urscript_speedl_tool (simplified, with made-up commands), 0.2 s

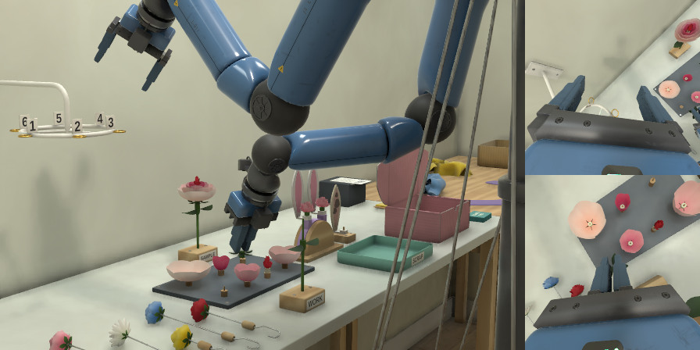R -44 396 1547, -28 86 42, 84 0 55, 10. L -267 51 1555, -51 72 47, 84 53 9, 94. Base. Camera 1296, 0 16 99, 100 0 0

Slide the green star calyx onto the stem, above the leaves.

right: speedl(in_tool([-0.020, 0.055, -0.062, 0.00, 0.00, 0.00]), a=5)
right: rq_move(227)
left: speedl(in_tool([0.000, 0.000, 0.000, 0.00, 0.00, 0.00]), a=5)
left: rq_move(0)
set_base([0.000, 0.000, 0.00])
